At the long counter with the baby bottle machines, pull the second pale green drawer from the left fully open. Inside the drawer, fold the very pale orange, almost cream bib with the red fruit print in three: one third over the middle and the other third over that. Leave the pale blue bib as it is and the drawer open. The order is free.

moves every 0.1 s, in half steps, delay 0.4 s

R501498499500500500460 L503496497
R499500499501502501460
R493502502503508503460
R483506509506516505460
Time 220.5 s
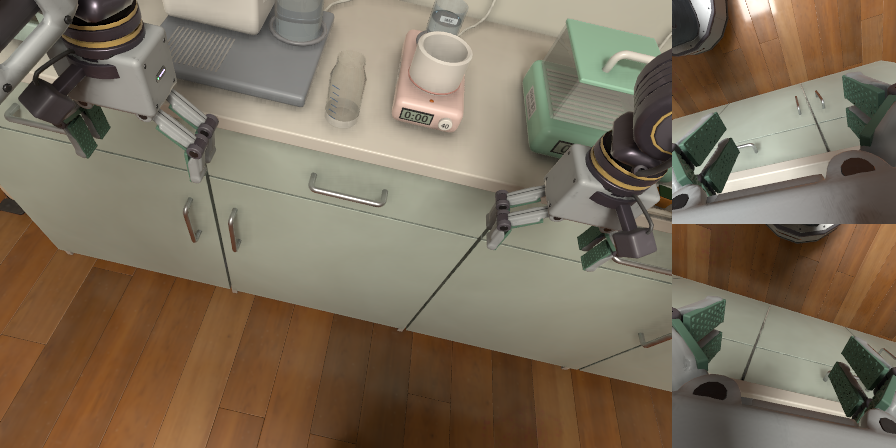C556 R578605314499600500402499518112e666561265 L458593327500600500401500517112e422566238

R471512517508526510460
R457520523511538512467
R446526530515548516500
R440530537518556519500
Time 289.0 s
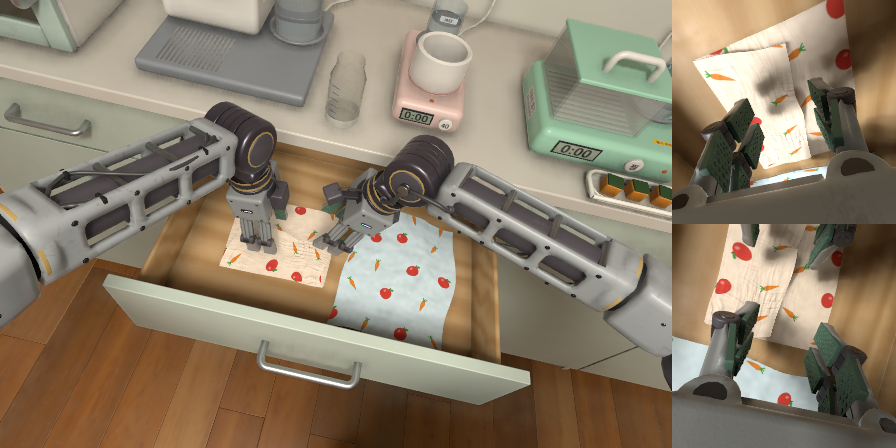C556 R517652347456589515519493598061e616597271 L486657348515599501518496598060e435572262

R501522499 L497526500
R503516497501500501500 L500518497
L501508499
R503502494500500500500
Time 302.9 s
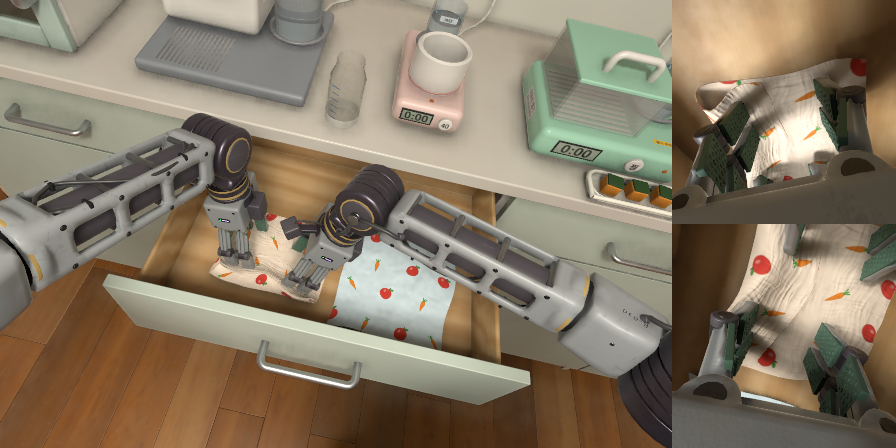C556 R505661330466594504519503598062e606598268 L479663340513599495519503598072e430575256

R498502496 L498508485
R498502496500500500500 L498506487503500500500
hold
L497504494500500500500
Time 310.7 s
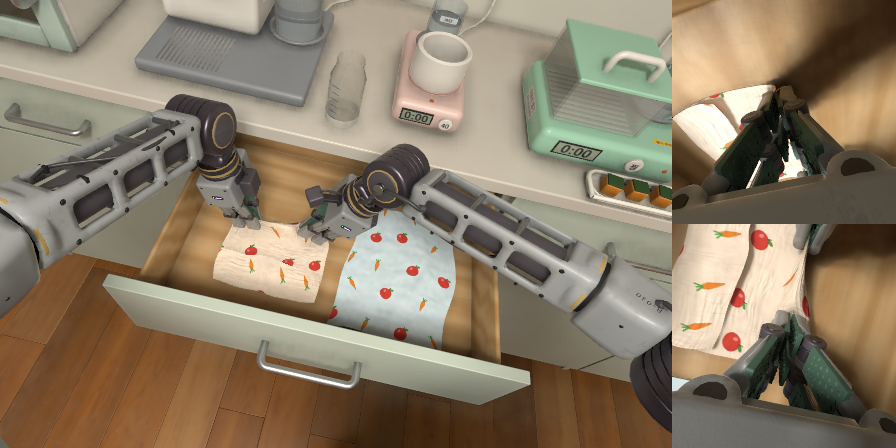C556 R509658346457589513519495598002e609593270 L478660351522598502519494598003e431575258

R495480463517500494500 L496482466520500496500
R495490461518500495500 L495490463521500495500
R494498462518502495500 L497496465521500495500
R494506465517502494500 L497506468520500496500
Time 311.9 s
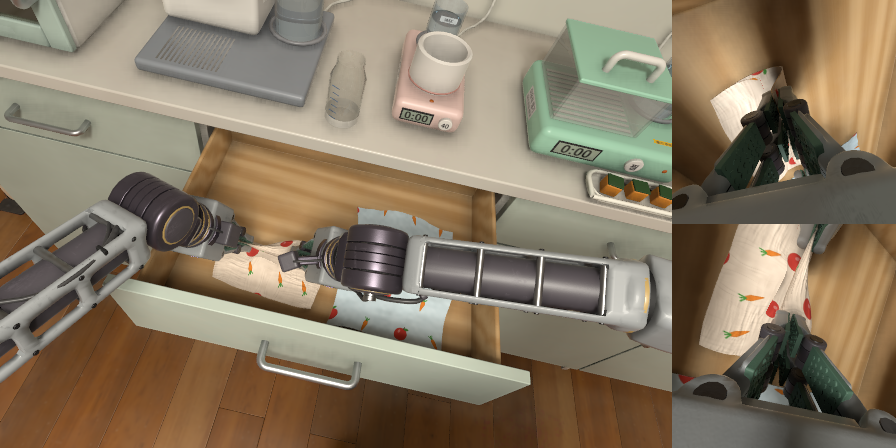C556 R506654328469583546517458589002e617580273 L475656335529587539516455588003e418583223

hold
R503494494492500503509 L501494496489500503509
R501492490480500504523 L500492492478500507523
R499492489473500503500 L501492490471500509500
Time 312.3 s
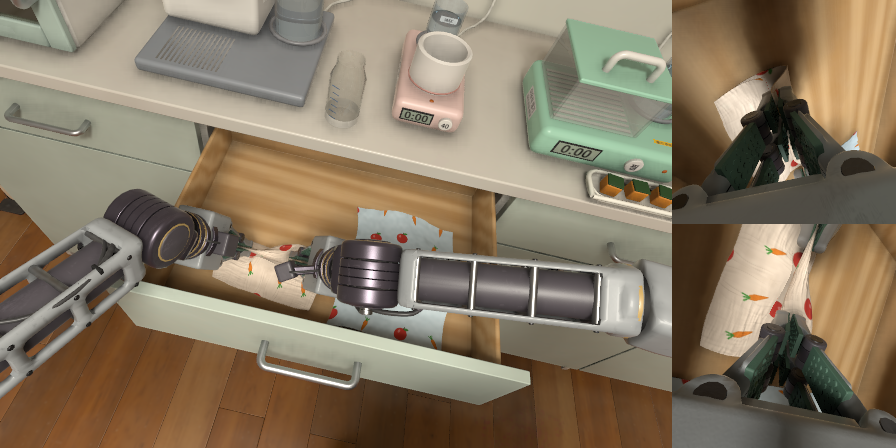C556 R505655328469583547517456588002e617580273 L475657335529586541516453587003e418583222

R498494485470502500524 L498494487469500510524
R495494482470502500500 L498496485469500510500
R495496479469500502518 L499498483469498510518
R496500480470500500500 L501498484469498510500
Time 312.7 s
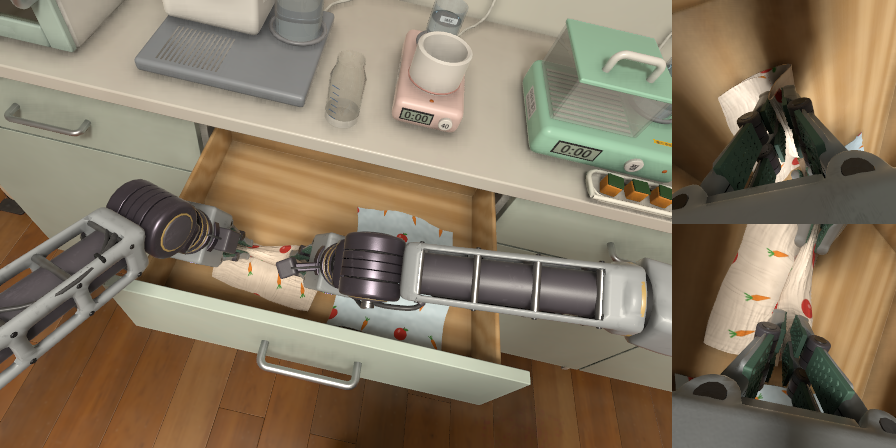C556 R505654327468586539518465592024e617582273 L475656334527591532517463591025e418582227

R498502482473500500508 L501498487474500508507
R498500485482500499500 L499500489482500508500e515486538
R499500489489502498500 L501502490489500506500
L501498493494500503500
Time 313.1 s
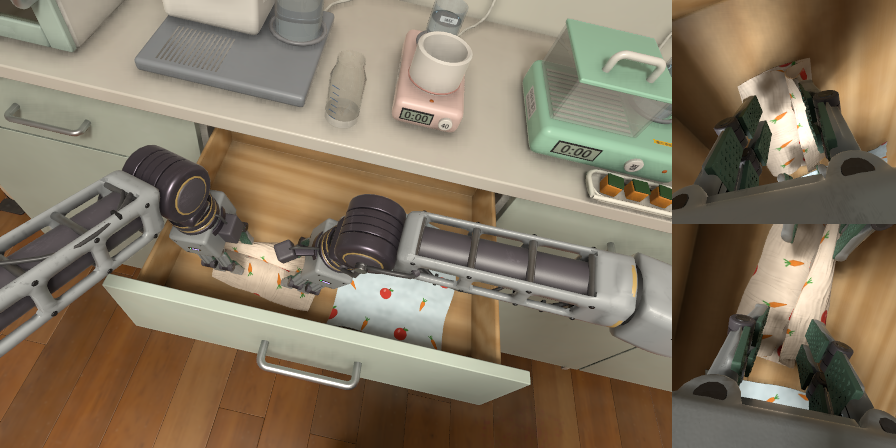C556 R504654323468593518518487597052e614586272 L475656331520597510518486597053e421579237

R501498496499500499500 L501500496
R501496499
L501498499
R501496499500500500504 L501498499499500501504
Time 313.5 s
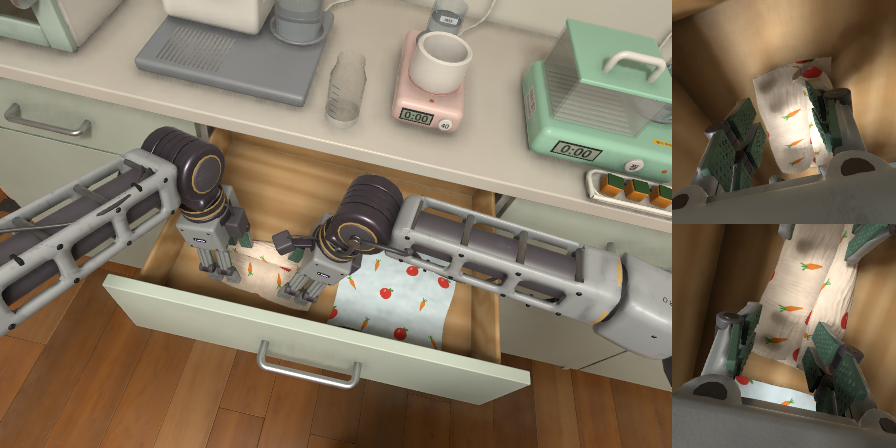C556 R504655321469595506519500598056e611587271 L475657329515599498519499598056e423577242

R505490507499500504500 L504490501497500503500
R508484518495500509509 L509480508493500505508
R516484533495500509500 L517478523492500506500
R516488545495500506500 L522484539492500506500e534478563
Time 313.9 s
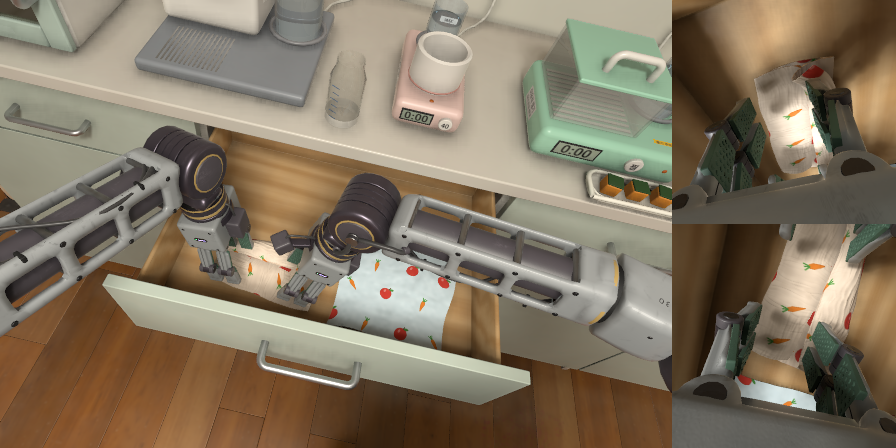C556 R503655321469595506519500598056e610587271 L475657329515599497518500598056e423577242

R516502547495500506500 L523502543492500506500e539476567
R513518542492500506500 L519518539493500507500
R511526529493502505500 L512532522493502505500
R508532510 L507534507496500502500
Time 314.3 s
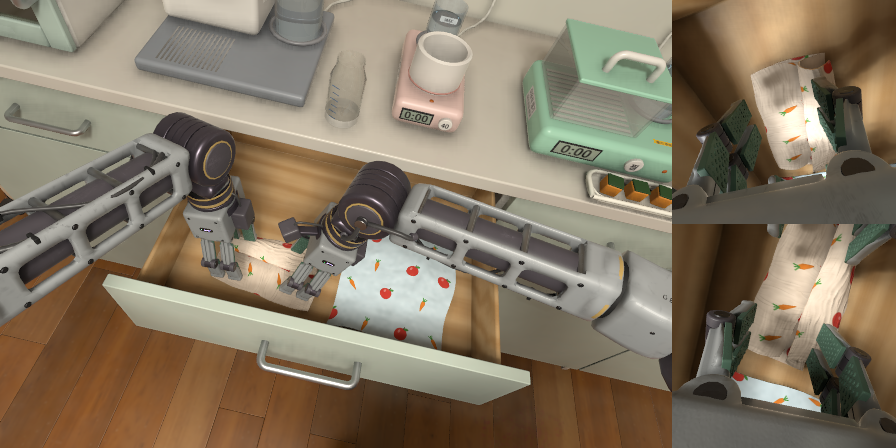C556 R505653326465594503519504598066e611589271 L477654333512599493518505598066e427575251

R504522493500500500500 L502522491
R498504479 L499504480
R497492473501500499500 L497492476
R497488473503500497500 L497488476503500500500
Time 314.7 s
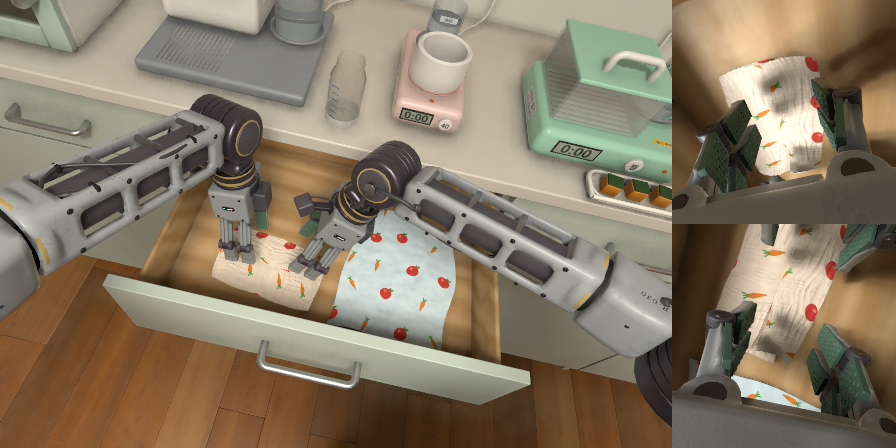C556 R508658335462592498519510598066e606593269 L480660340508599486519512598066e433573261

R500488473504500496500 L497488476506502500500
R497486470504500496500 L497486476506500500500
R497486470504500498500 L497484476504500498500
R497490470504500498500 L497484476504500498500
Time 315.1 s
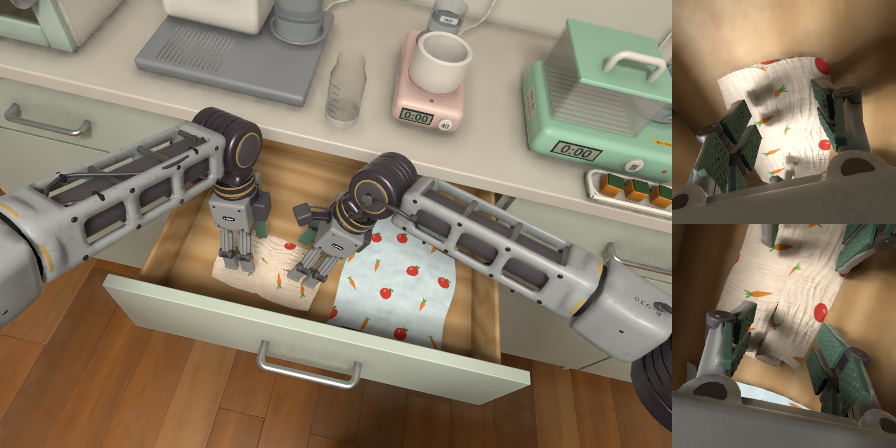C556 R507659331462593498519509598066e609593270 L480661336508599487518511598066e431574257

R497494470504500498500 L496488475
R496496469504500498500 L494492473503500500500
R496496469503500500500 L496496472506500500500
R496498469 L497498473506500500500
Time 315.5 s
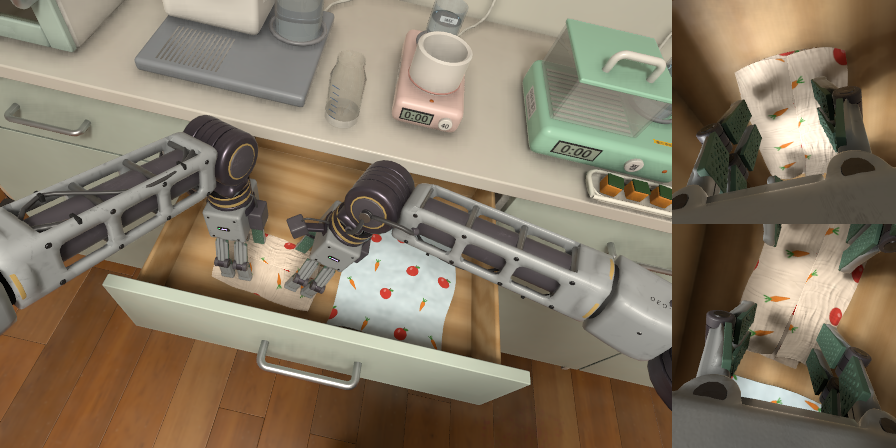C556 R506657325464593501519506598066e613591271 L479659332509599491519507598066e427575250

R499498480 L499498480
hold
R501496499
hold
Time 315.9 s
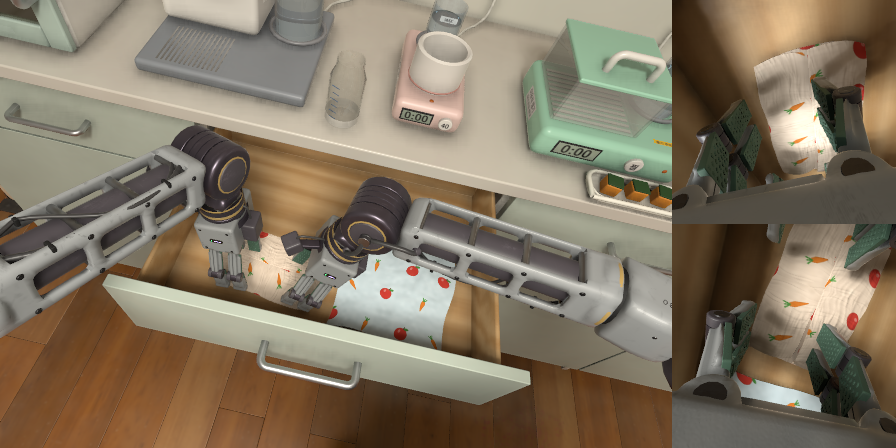C556 R505657319465594504519503598066e615590272 L478658326509599494518504598066e423577243

hold
hold
R504488504500500500494 L499492513501500496494
R506480517500500500488 L499488531500500492488
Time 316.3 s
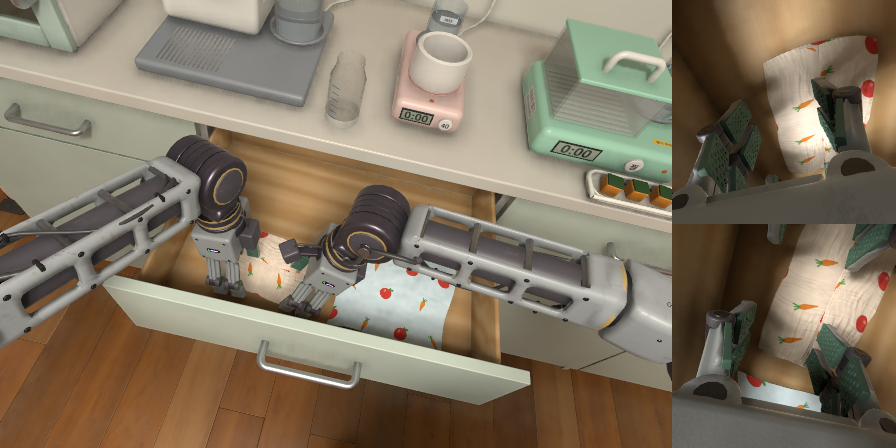C556 R505657318465594504519503598066e615590272 L478658325509599495519503598066e423577243

R510480536499500501500 L500486554494500492500
R512486552496500504497 L500490568490500493500e541476577
R514500556493500505500 L502500566490500496500
R512512546492500506500 L503510554492500500500
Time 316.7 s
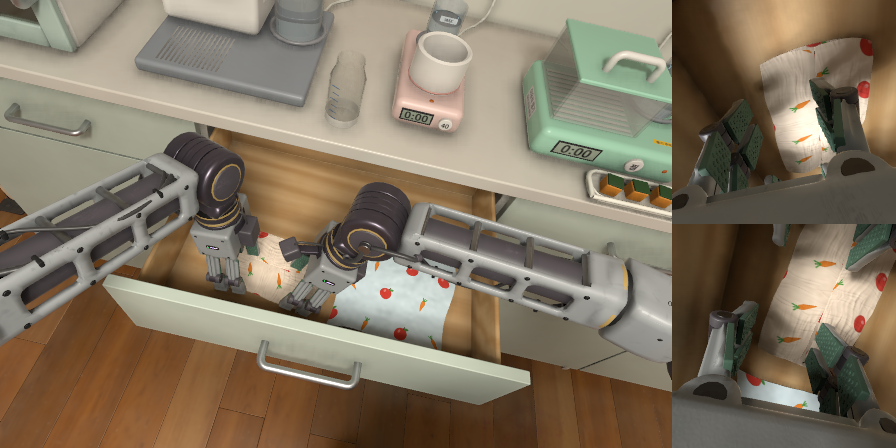C556 R505655319465594504519503598054e615589272 L477657328512599494519503598054e424577244

R507520525493500505500 L503518530493500502500
R503520508494500503500 L503518511496500502500
R501518501 L501516501
R501514499499500501494 L501512499499498501493
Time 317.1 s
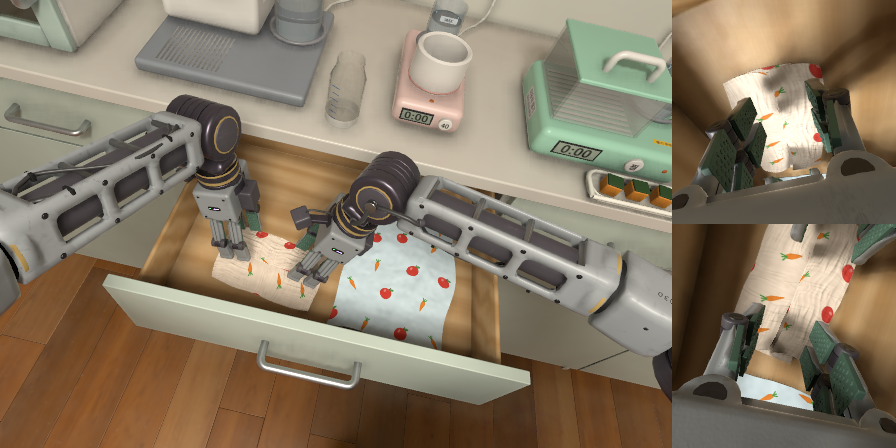C556 R508656331462593499519509598051e610592271 L477658342516598486519511598054e432573259

R501506496497500500500 L498504496
R502500491494500500492 L498500493496500502486
R501500490 L497500489
R499498489499500499493 L498498487497500500493
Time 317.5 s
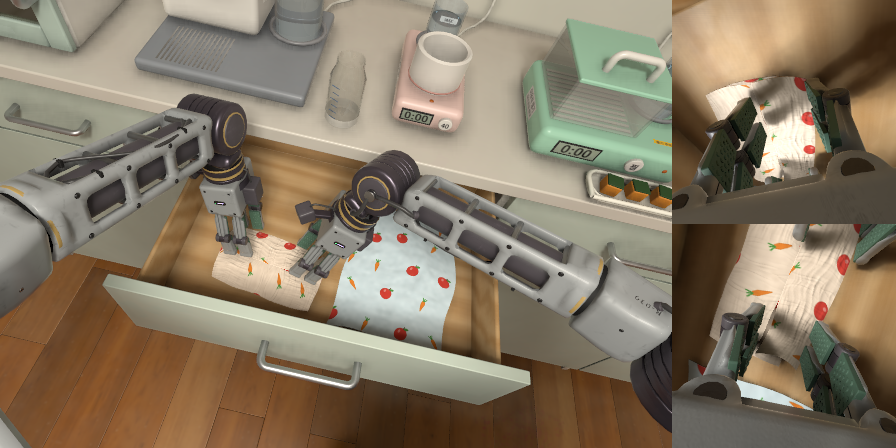C556 R508660333461592496518512597047e607594269 L478662344515598484519513597054e435574263

R498496487504500493493 L496496486503500500500
R496494486509498490492 L496492486510500498493
R495492485514498488500 L496490486514500496500
R498492485514500488487 L498490487513500498490
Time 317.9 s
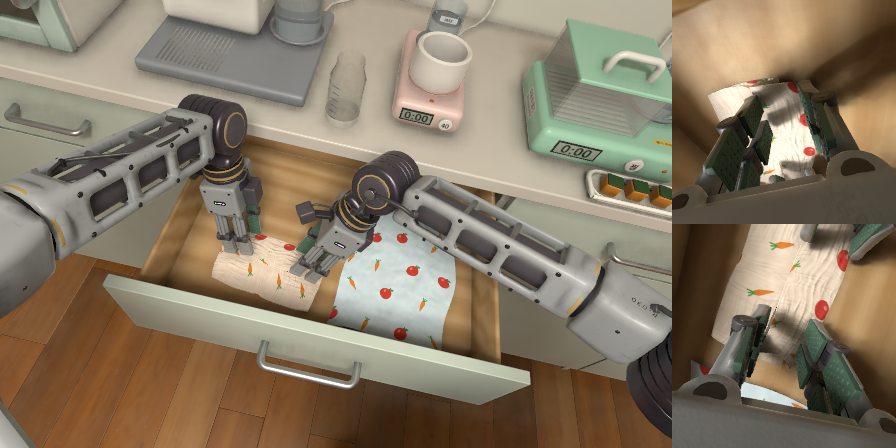C556 R508660332461592494519515597031e606594269 L477662343514597482518515597033e435574263

R499492486511500491500 L499494486510500498500
R498496487510500492492 L499496486508500497491
R498498487505500494492 L499496486507500498500
R497496489501500496500 L499496486507500498500
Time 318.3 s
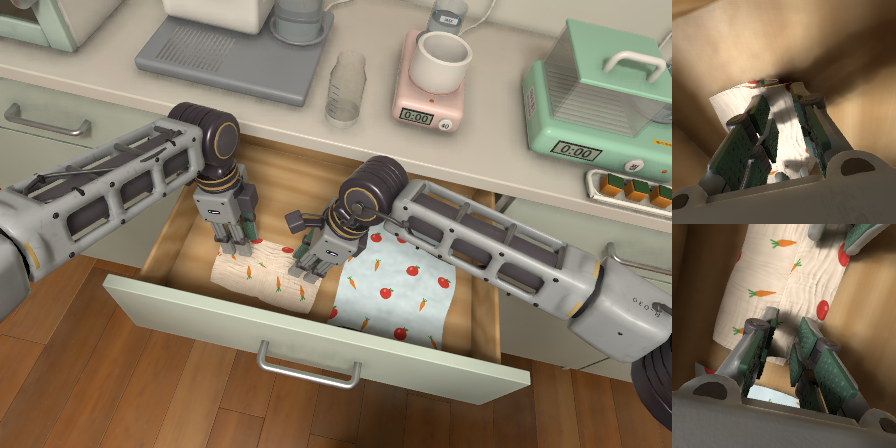C556 R506659329470595502519504598016e606591270 L476661340516598491519506598016e430575256

R499496489500500497495 L499498489506500500495
R499498489 L498498490
R502498491501500499500 L501496493503500500500
R503498494504500498500 L501498496504500498500
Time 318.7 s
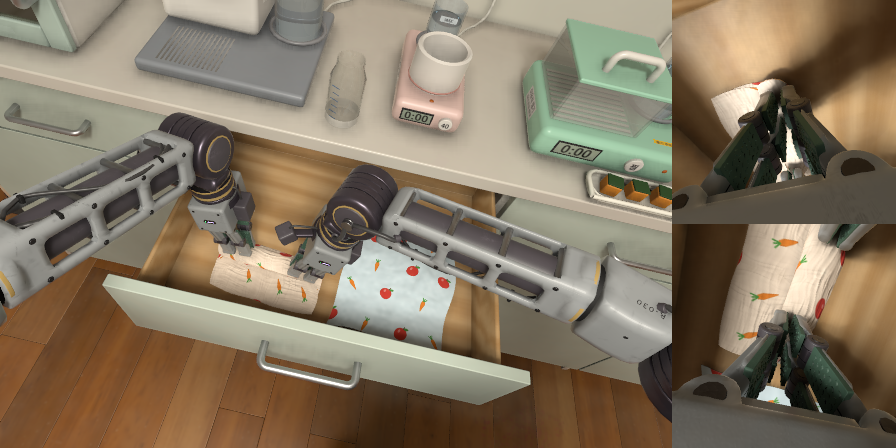C556 R506659327474596505519500598005e605590270 L476661338517598496519501598007e427576251

R501496496507500498500 L500500497507500498500
R503496497510500498500 L498500496510500498500
R503496497507500498500 L501498496
R501496499504500498500 L500498497504500498500
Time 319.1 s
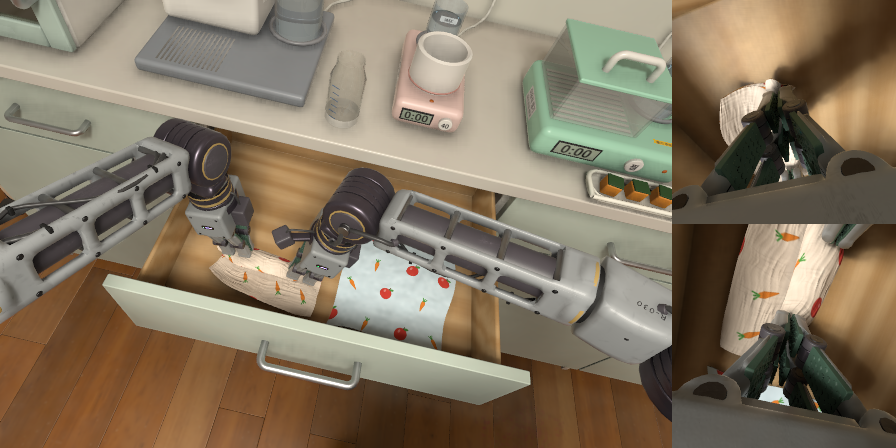C556 R505659325475597507519498598002e606589270 L476660336517598499518498598002e426576248

hold
hold
R503494497 L503492497
R503490497503500500500 L504486496504502501500
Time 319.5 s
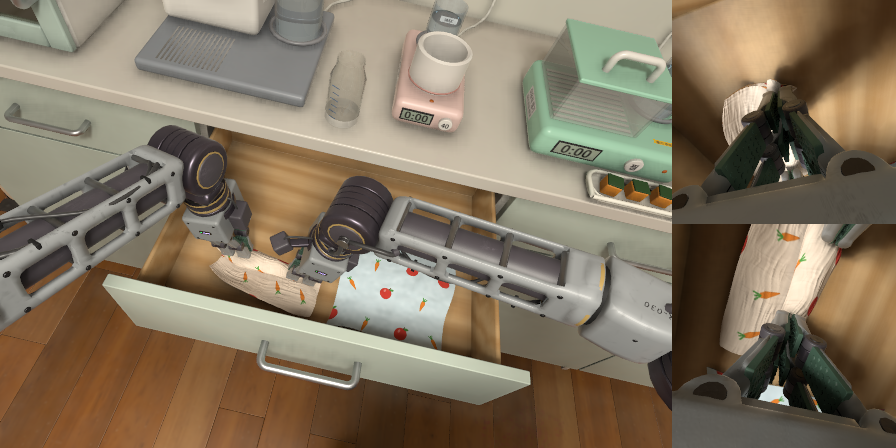C556 R505659325476596512518493598002e607588270 L475660336518598504518493598002e424577245

R503486497506500500500 L501480493508502500500
R503484494506500500500 L499478489510500498500
R500484492507500498500 L499480486508500497500
R500486492507500498500 L501482484507500498500
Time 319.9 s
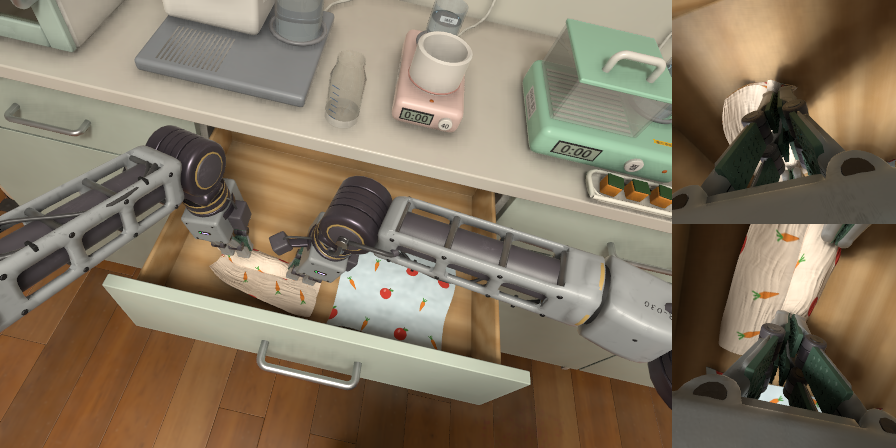C556 R505658325476596512518492598002e607587271 L476659336518598505519492598002e424577244

R500490494506500500500 L499488489506500500500
hold
hold
hold
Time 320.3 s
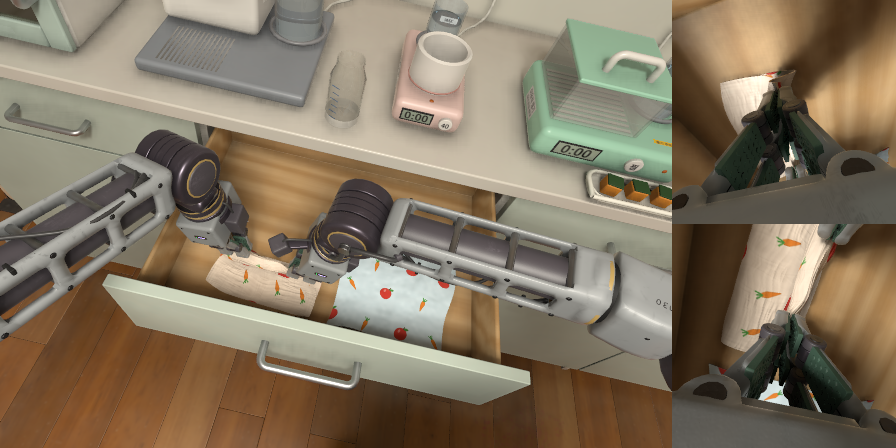C556 R505656324477596517518487597002e609585271 L475655333520597511518485597002e421579238

R501494493504500498500 L499492489504500498500
R501492487508500497500 L498490482507500498500
R501492484510500498500 L497490476510500498500
R499496486510500498500 L496494475510500498500
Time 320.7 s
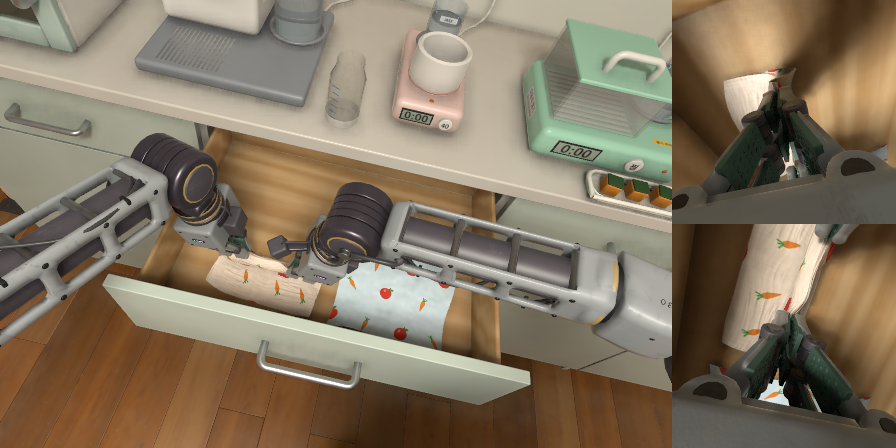C556 R505656324477596518518486597002e609584271 L475655333520597512519484597002e421579237

R501500487510500498500 L497502476507500498500
R498502487508500500500 L499506477506500500500
R500502492506500500500 L499508480
R501502490 L498506485
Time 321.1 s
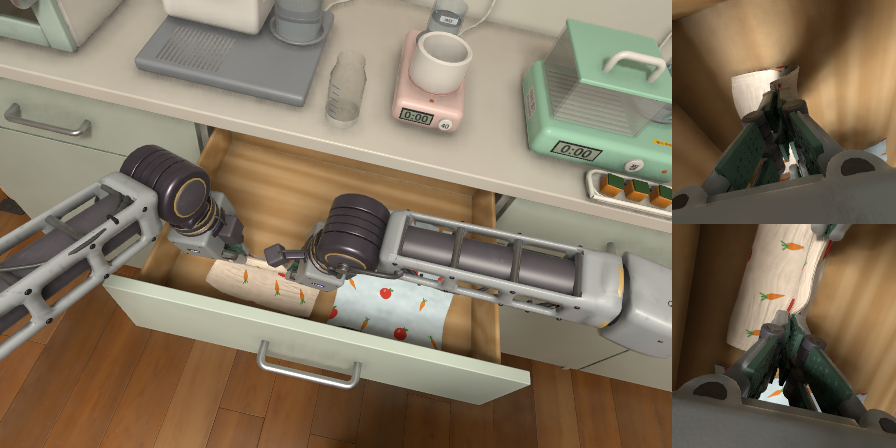C556 R505655322478595524518480596002e610582272 L474654329521596518518478596002e419581229

L500502492
hold
hold
R501498499 L503498506
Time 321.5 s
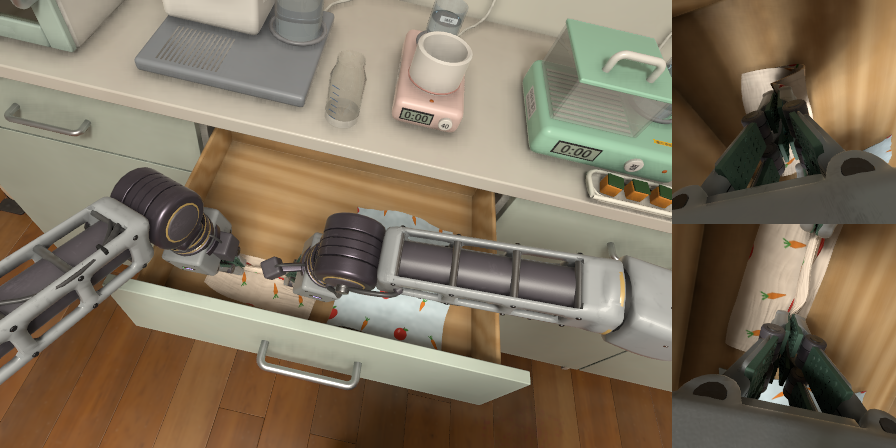C556 R504656320479594528518476595002e610581272 L474656325521595521518475595002e418582224

L503498511
R503500500499500501500 L505498515
R503500500496500502512 L505498513499500501512
R500500494489500501500 L503500503489500503500
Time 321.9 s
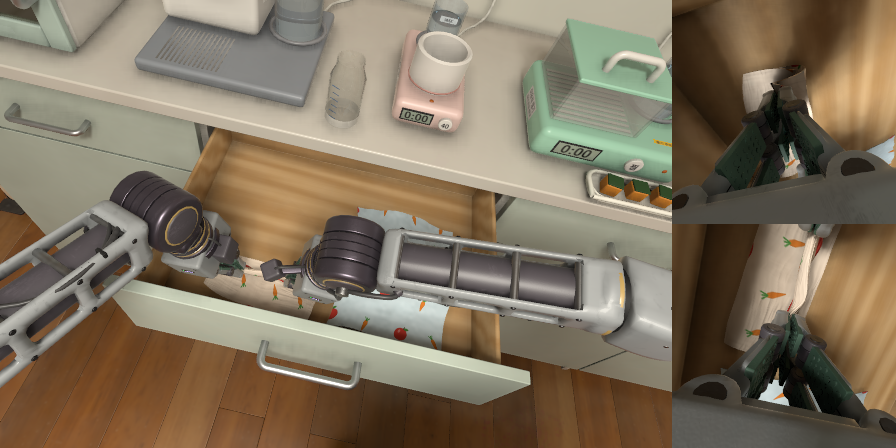C556 R504656320479594528518476595002e610581272 L474656325521596520518476595002e418582224

R498502487482500502524 L501502493482500505526
R498502482476500505500 L501504487478500507500
R501500482475500507512 L502504483478500507512
R499500480478500507500 L502502480481500507500
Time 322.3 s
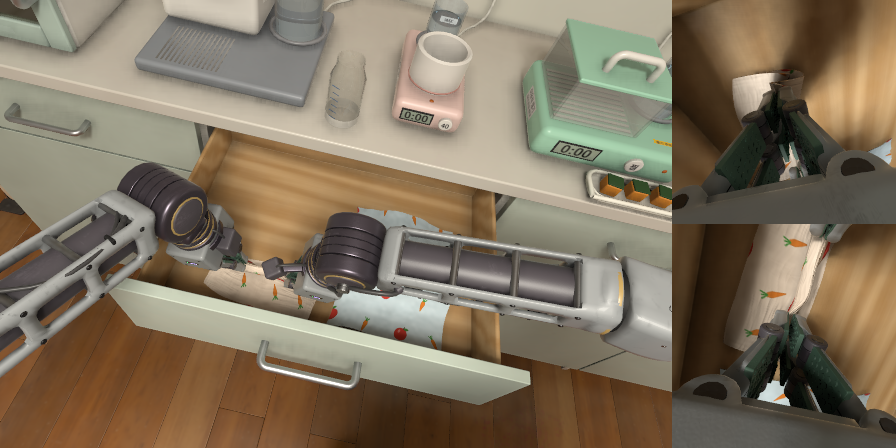C556 R504657320478595524518480596014e610582272 L474657328520596517518479596011e419581229

R498500479482500505510 L500500479485500508512
R499498480486500504500 L500498479486500506500
R499496483490500505500 L499496480489500503500
L501496487
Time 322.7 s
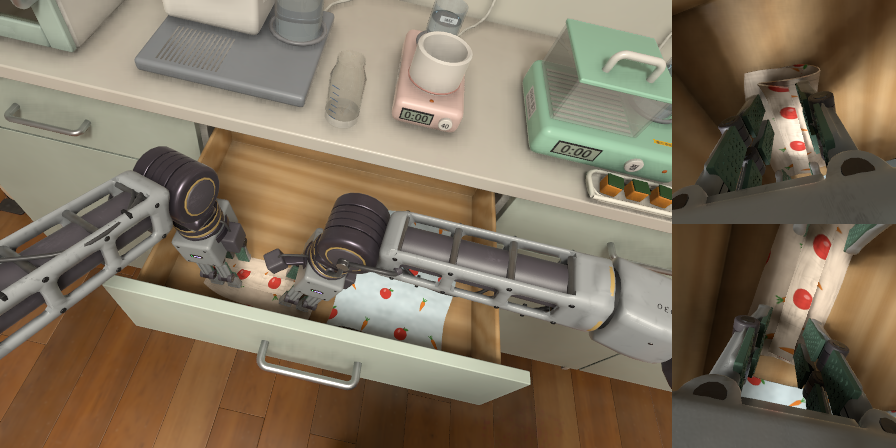C556 R504658316474596507518498598040e610587271 L474658325516599501519496598040e421579236

hold
R500498497500500500500
hold
R501496499500500500497 L501494499500500500497
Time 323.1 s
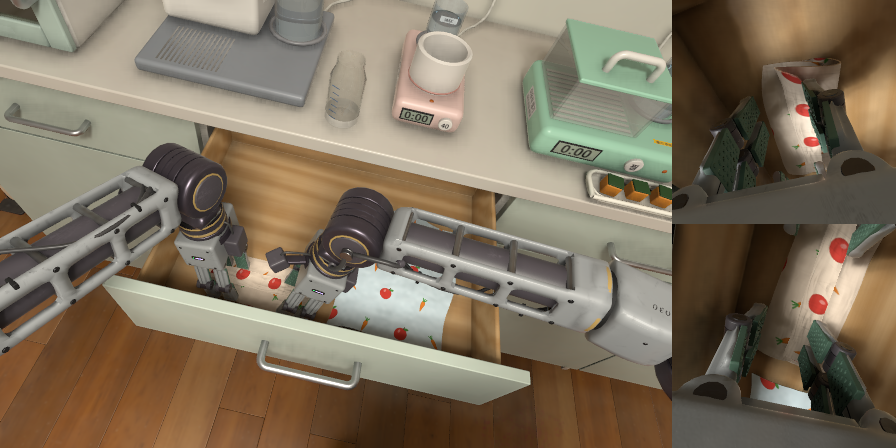C556 R503658313472596499518506598046e611589271 L474659321513599494519504598049e421579237

R506492503500500503500 L503488503497500503500
R510488507499502504500 L506480508496500504500
R513488515499502507500 L513482515495500506500
R515492519498500509500e506506503 L516492518495500506500e519480547
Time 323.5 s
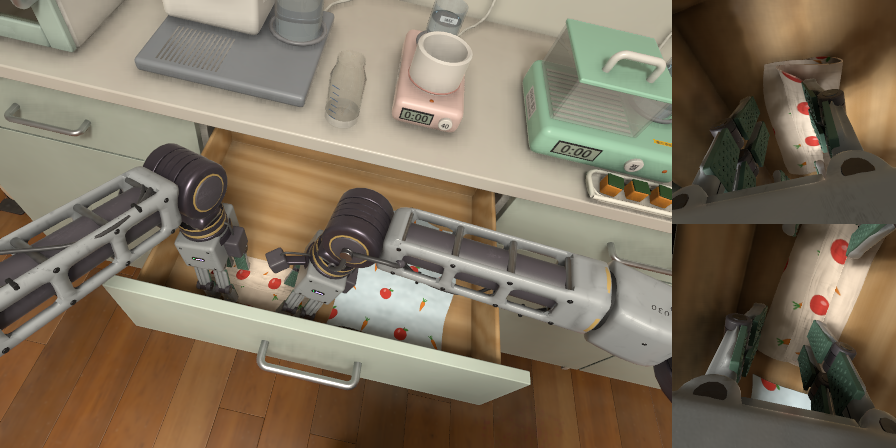C556 R503658313471596499518506598043e610589271 L474658321513599493519504598046e421579237

R514500518495500509500e508510500 L516506515495500509500
R511504512495500506500e499516499 L515516511496500507500
R506508505494500503500 L510522501495500506500
R501504501494500503500 L506514497496500504500
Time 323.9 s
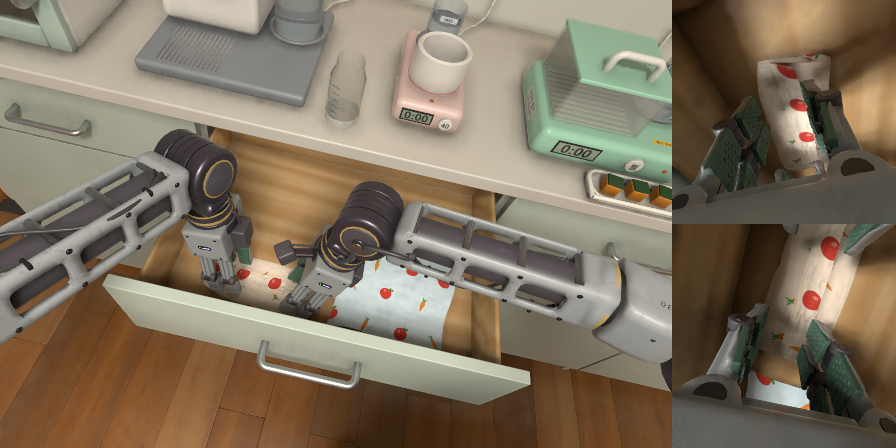C556 R505657317467595498519508598043e614590272 L476656324509599490519509598046e424577244

L501508496
R503498497
hold
hold
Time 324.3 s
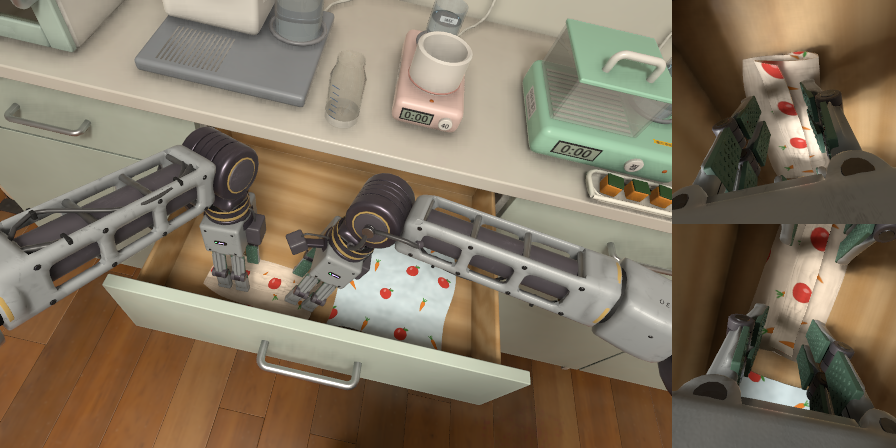C556 R506659319464593494518513597043e614592271 L478661326505599486518513597046e426576250

R503500497 L501500496
R504504496 L500502494500500500497
R502502491 L501502490
R501498487500500500496 L501498487
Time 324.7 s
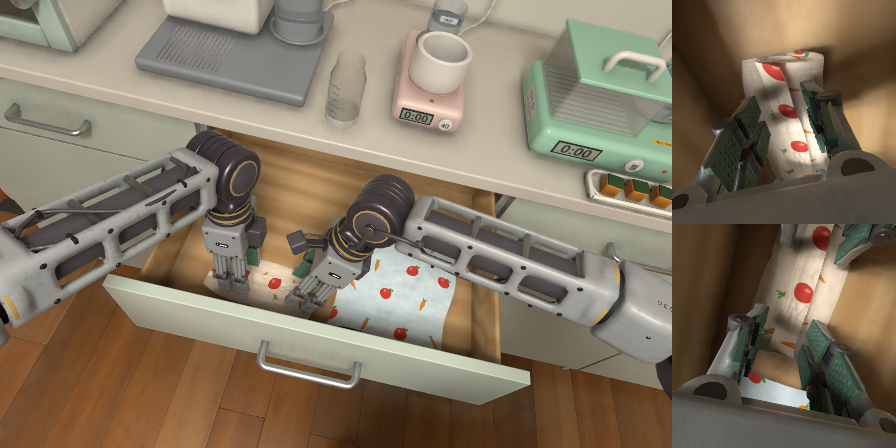C556 R507659319464593494518514597043e614593271 L478661326504599486518513597046e427576250

R499492489 L499494489499500501497
R501488493500500500495 L500490492499500501493
R501486496 L501488493
R501486493500500500497 L500488492
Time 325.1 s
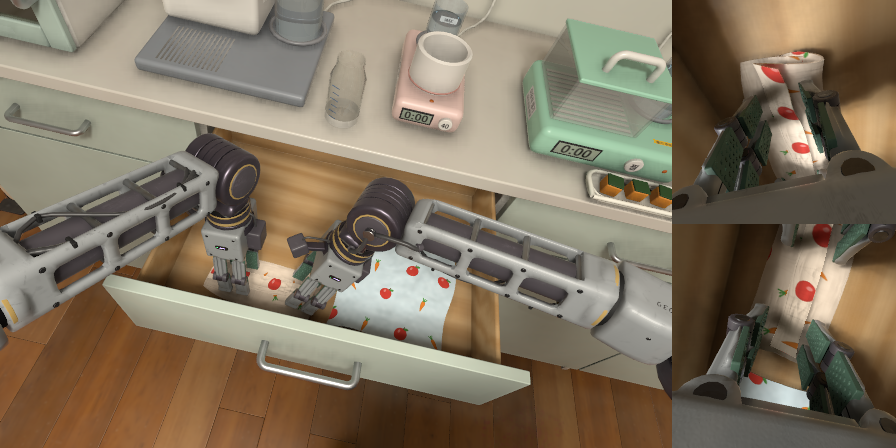C556 R507660317464593494518514597041e615593272 L478662324504599486518513597043e426577249

R500488492 L498488490
R499490489500500500497 L499490489500500500495
R499494486 L499492486
R498496482 L499494480
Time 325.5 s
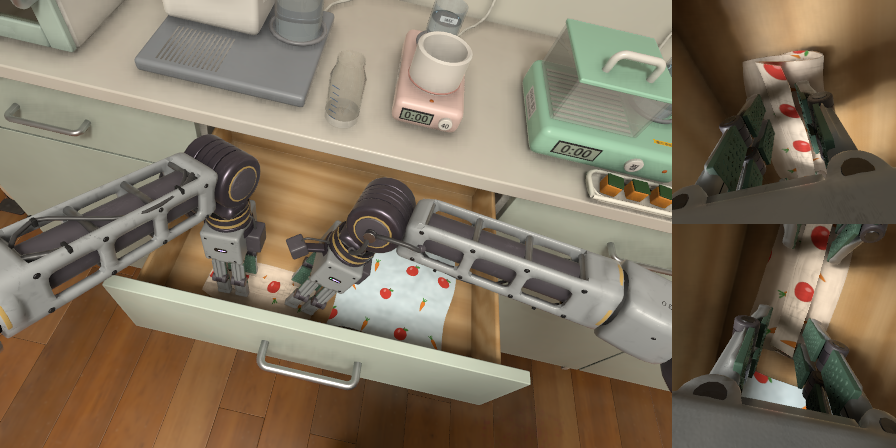C556 R507658316464593494518514597033e616592272 L478660323504599485518514597036e425577248

R497496476 L497496476
R497496473 L496496475
R499498483
L501496493
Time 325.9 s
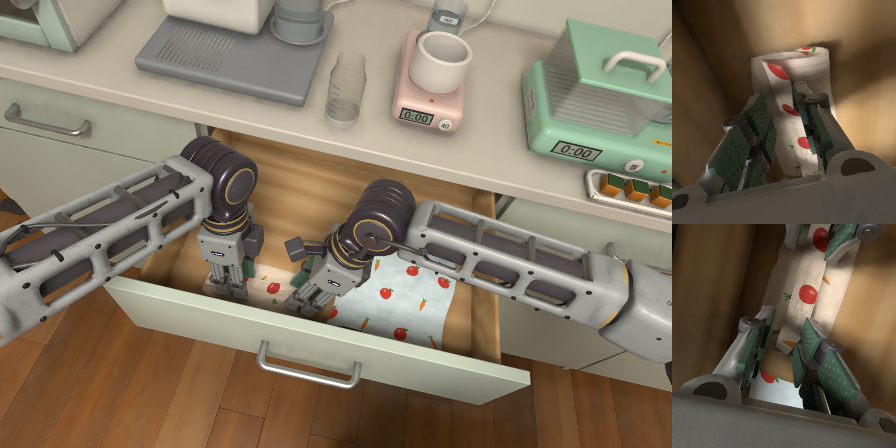C556 R506657314464593494518514597030e617591272 L477659320504599485518514597031e424577245

hold
hold
hold
R503494497500500500497 L500496497500500500497
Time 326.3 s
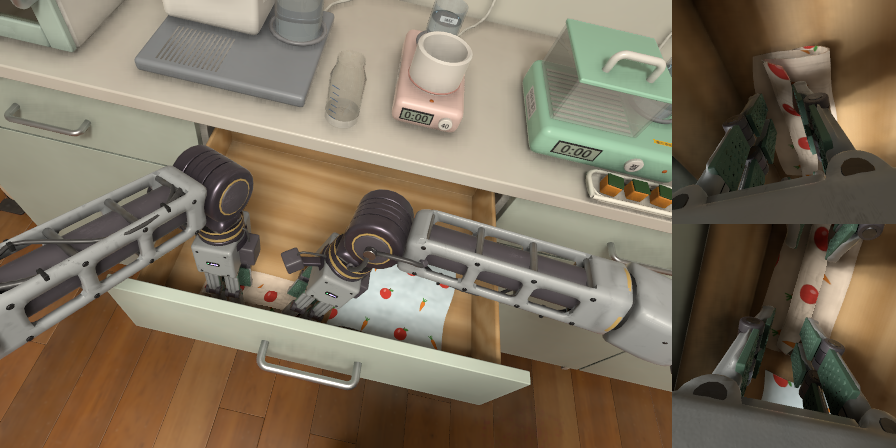C556 R505657310464593494518514597030e618591272 L477659317504599485518514597031e423578242

R501492499496500502500 L500492497497500500500
R501490499493500502493 L500488497493500502492
R501490499490500502500 L501486499492500500500
R500490497492500503493e489508498 L501488496492500500492e508488521
R500494494493500502500 L500492494493500502500
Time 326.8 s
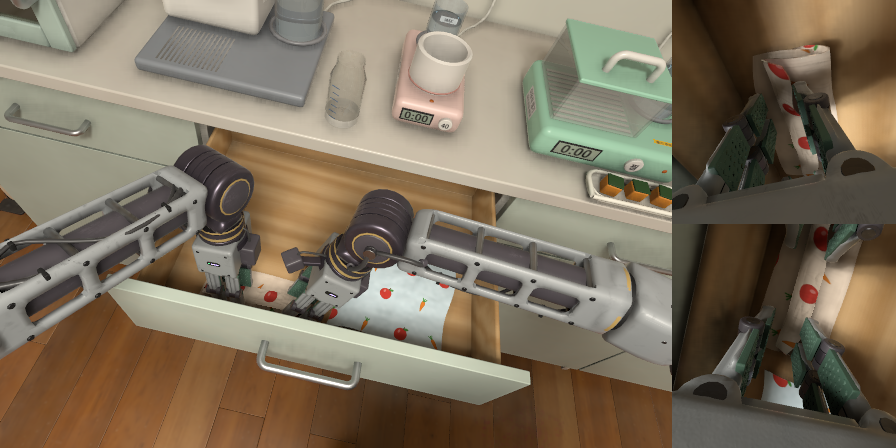C556 R505657310464593493518514597027e618591272 L477659317504599485518514597028e423578242

R501496493497500500494 L500494494494500503494
R501500493497500500500 L501500493
R501502493500500500495 L501502493500500500494
R500504492 L500504494
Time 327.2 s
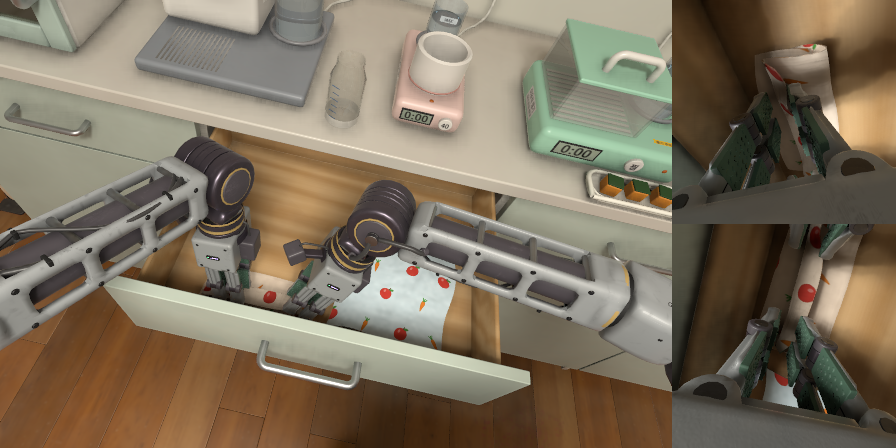C556 R505655311462592487518521596014e617593272 L477657316503598479518520596014e424576245

R500504494 L500504494
R501502496
L501498496
hold
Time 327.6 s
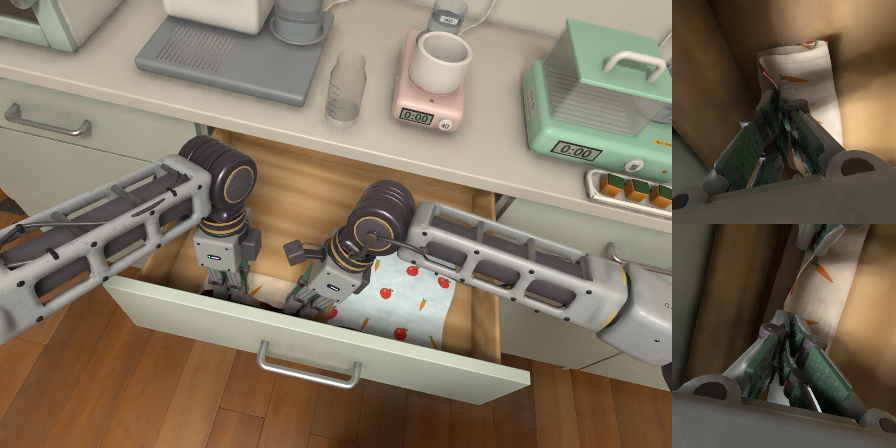C556 R505656309463592486518522596002e617593272 L476658315503597477518522596000e424576245

hold
hold
R501496496497500500500 L501490496
R500496494496500502500 L501482493
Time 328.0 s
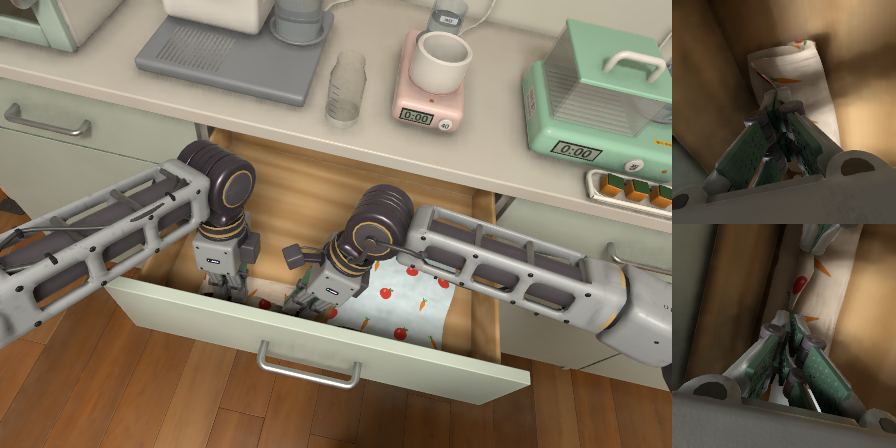C556 R505657309463592486518522596002e617593272 L476659315503597477518522596000e424576245

R500496494496500502500 L500478494
R501494493496500502500 L500476497
R501496493496500502500 L503476508503500500500
R500496494496500502500 L507480519507500498500
L507492528510500498500
